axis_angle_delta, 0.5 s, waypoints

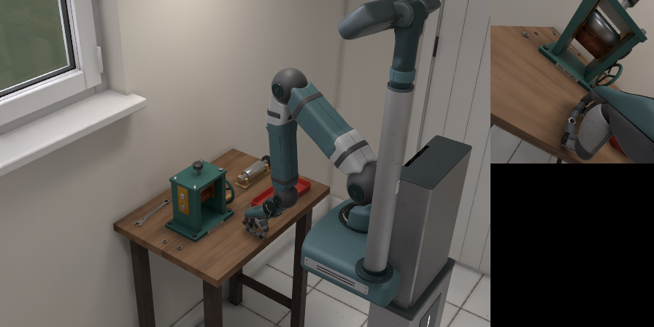R 457 -48 -5, 0 0 -100, 99 -15 0, 2, tips 17 34 106, 19 57 107, 7 45 63. Base. Camera -524 1267 1266, 53 -67 -52, -79 -62 0

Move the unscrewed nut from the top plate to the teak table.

position: 0.0 0.0 -0.1; rotation: -0.17 0.96 0.20 0.2; gripper: 0.9; thumb: 0.0 -0.6 0.0; index: -0.1 0.6 0.0; middle: 0.0 0.0 0.1
base: 0.0 0.0 0.0
